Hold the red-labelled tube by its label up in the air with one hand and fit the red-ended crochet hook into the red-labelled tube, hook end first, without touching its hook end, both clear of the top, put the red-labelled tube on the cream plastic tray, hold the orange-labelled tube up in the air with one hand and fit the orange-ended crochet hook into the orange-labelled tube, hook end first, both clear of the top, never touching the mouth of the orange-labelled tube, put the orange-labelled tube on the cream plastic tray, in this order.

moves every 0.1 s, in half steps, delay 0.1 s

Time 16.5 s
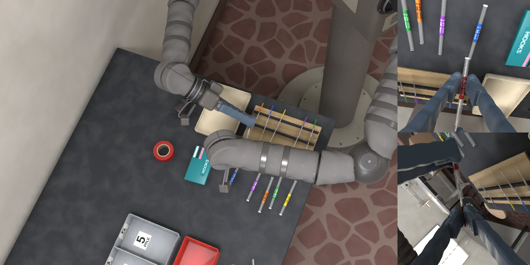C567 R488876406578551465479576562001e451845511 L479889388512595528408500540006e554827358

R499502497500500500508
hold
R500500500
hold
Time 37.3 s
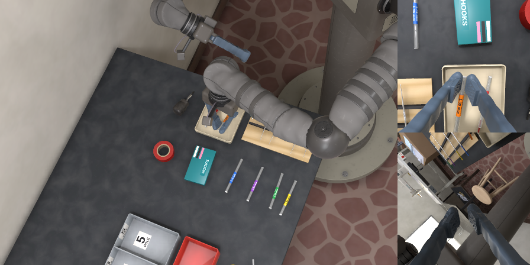C567 R485872458580550467478575562014e447843562 L462901415487597480418501557005e530817372

L495544511
L498532504499500502500
L499518502
L500508500500500500508
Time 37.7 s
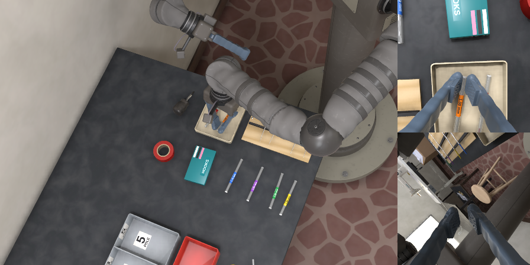C567 R485872458580550467478575562014e447843562 L461907416485597479418500558005e528821374

hold
hold
hold
hold
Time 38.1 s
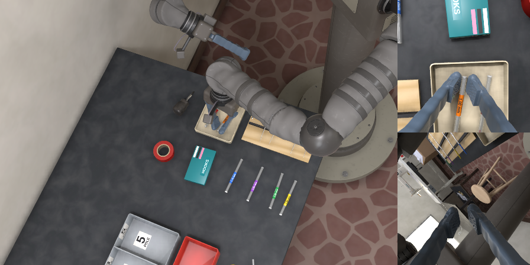C567 R485872458580550467478575562014e447843562 L461908416485597479418500558014e529821374

hold
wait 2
L500492500
L500480500500500500526
L500460500
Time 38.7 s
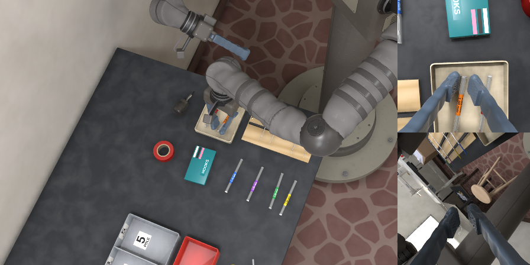C567 R485872458580550467478575562014e447843562 L461907416485597479418500558014e529821374

L502442496
L510424485
L517416470
L523420462
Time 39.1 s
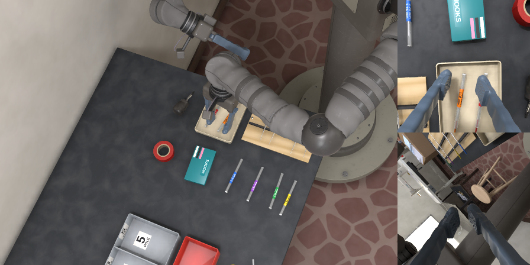C567 R485872458580550467478575562014e447843562 L462896414485597479418500558040e530814371

L524432460
L520450468
L515466474
L510480485
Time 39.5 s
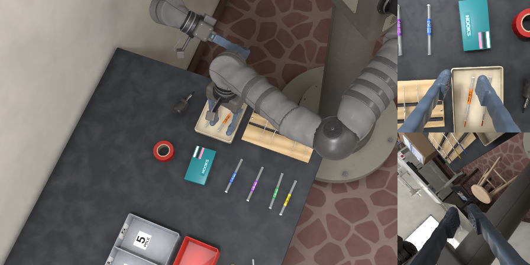C567 R485872458580550467478575562014e447843562 L466886409485597479418500558040e536808366

hold
hold
hold
hold
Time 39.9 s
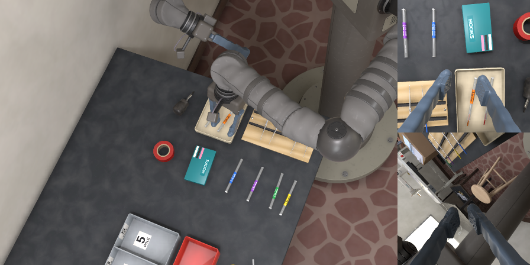C567 R485872458580550467478575562014e447843562 L467885408485597479418500558040e536807365

hold
hold
hold
hold
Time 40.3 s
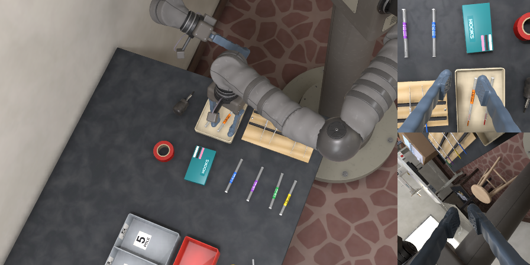C567 R485872458580550467478575562014e447843562 L467885408485597479418500558040e536807365

hold
hold
hold
hold
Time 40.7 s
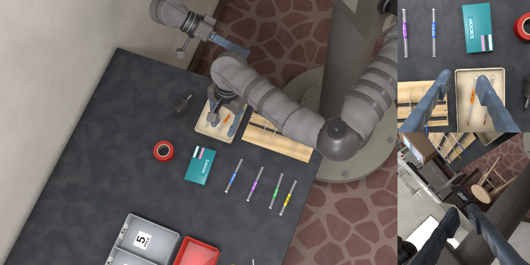C567 R485872458580550467478575562014e447843562 L467885408485597479418500558040e536807365

done
